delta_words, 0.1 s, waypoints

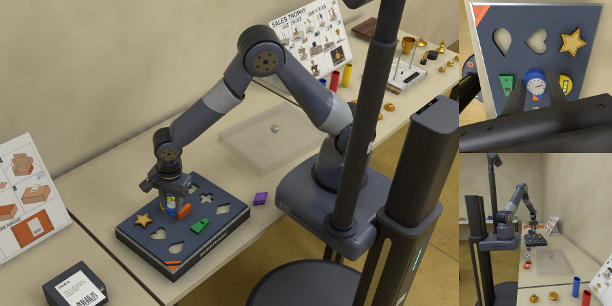R -136 1098 1050, 0 100 1, -92 0 40, 34. Base. Camera 1232, 2 65 76, 100 -2 0

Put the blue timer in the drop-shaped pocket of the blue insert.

R right 9 down 12 near 55 tipnear 1 cw 10 close 34 B500500500
